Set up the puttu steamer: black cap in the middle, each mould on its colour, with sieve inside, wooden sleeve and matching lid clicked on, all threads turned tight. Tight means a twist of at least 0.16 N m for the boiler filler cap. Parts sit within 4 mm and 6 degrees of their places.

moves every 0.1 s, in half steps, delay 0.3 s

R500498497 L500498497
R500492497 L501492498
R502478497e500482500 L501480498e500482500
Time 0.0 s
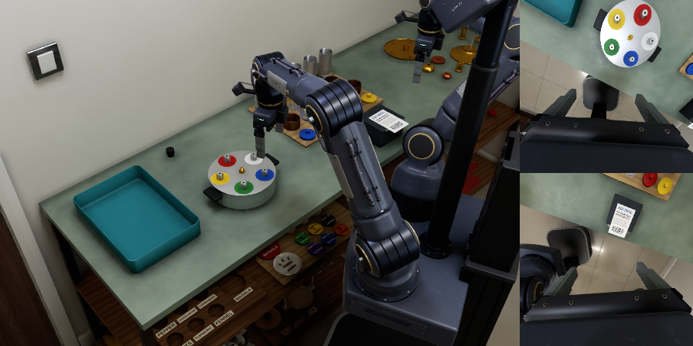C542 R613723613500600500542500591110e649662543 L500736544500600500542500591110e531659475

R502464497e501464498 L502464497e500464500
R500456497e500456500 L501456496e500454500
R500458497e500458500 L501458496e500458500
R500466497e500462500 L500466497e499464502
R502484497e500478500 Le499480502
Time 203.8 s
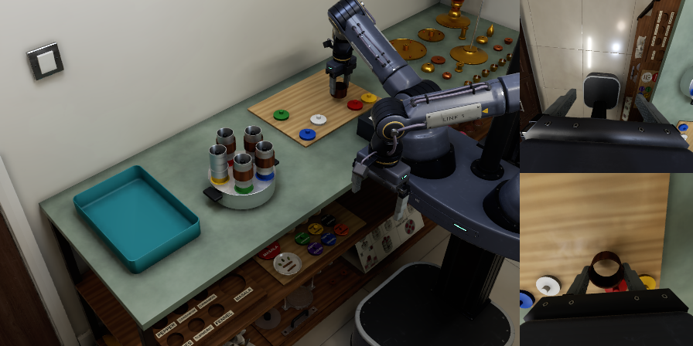C542 R565789694500600500578500562058e557685630 L559725475500600500433500575110e635648475

R437468420
R436468418
R436468418
R437468420
R434468419500498500500
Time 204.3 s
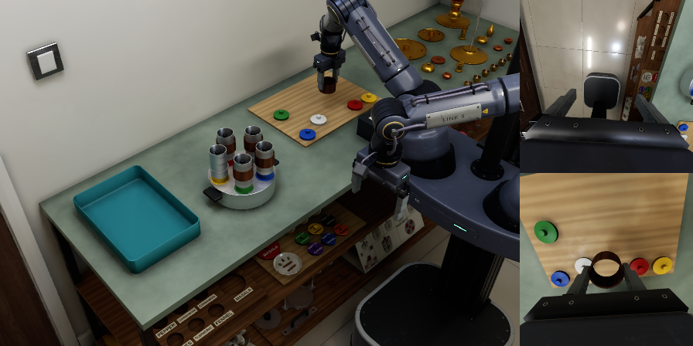C542 R551775676500600501578500562058e554669613 L559725475500600500433500575110e635648475

R437468420
R437468420
R436468418
R437470420
R438468421
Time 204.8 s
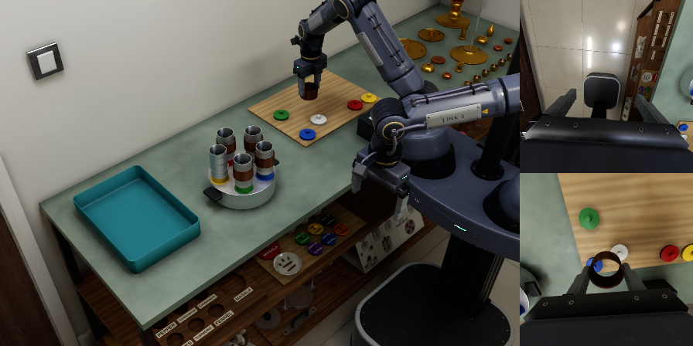C542 R532767654500600501578499563058e556658598 L559725475500600500433500575110e635648475

R438468421
R436468418499498501500
R436468418
R437470420
R437472420
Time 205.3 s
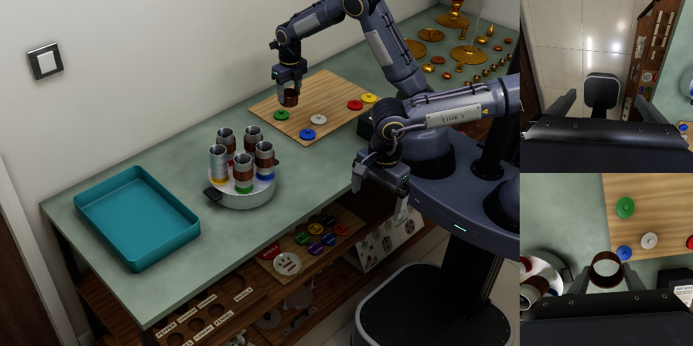C542 R514758632500600501578499563058e560652588 L559725475500600500433500575110e635648475

R434476417e475508463
R436484418
R434490417
R433494415
R433494415
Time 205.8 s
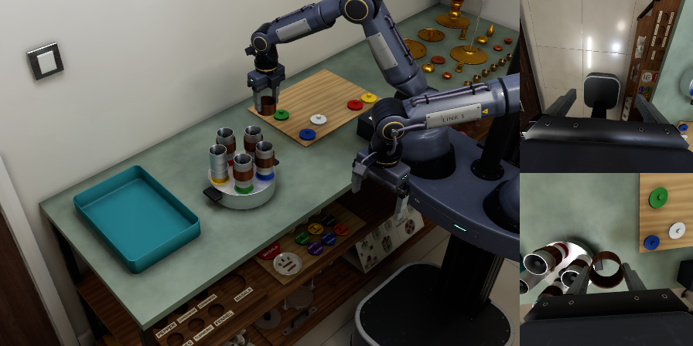C542 R496751609500600500577500563058e557652580 L559725475500600500433500575110e635648475

R436494415
R436494415500498500500
R434494417
R440494423
R450494435
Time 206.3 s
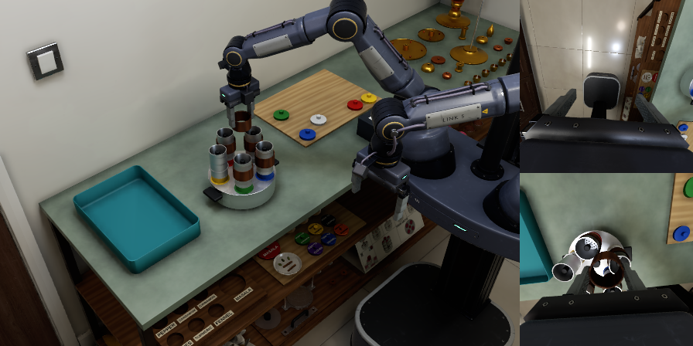C542 R477749586500600500577500563058e547659569 L559725475500600500433500575110e636648475

R467494457
R488496484
R500498497
R503498500499500501500
hold
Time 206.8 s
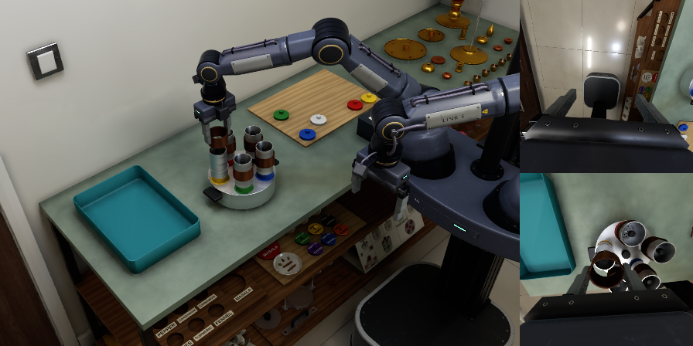C542 R462748567501600501577499564058e538670561 L559725475500600500433500575110e636648475

R503506500
R504524502
R504534502
R503526500
R503524500
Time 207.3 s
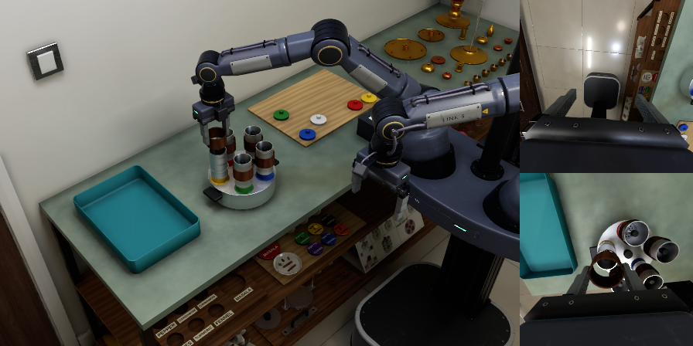C542 R461749567500600500577500564058e537670561 L559725475500600500433500575110e636648475

R504534502
R503546500
R503556500
R503552500
R503536500
